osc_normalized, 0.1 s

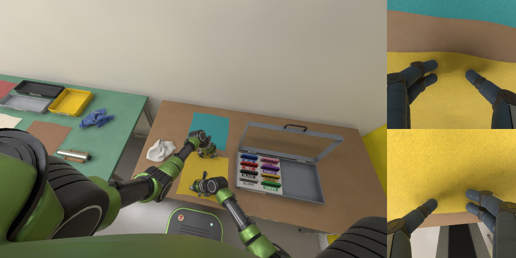R 281 8 864, 0 -1 -100, -2 -100 1, 42, tips 0 -30 146, 12 29 146, -12 29 147. L 505 2 863, 0 0 -100, -2 -100 0, 42, tips 0 30 146, 12 -29 146, -12 -29 146. Base. Camera 100 13 1825, 52 10 -85, 19 -98 0

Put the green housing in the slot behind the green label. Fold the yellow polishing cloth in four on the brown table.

[0.000, -0.005, -0.014, 0.000, 0.000, 0.000, 0.34, 0.000, 0.000, 0.000, 0.000, 0.000, 0.000, 0.000, 0.000, 0.000, 0.002, -0.004, -0.014, 0.000, 0.000, 0.000, 0.34, 0.000, 0.000, 0.000, 0.000, 0.000, 0.000, 0.000, 0.000, 0.000, 0.000, 0.000, 0.000]
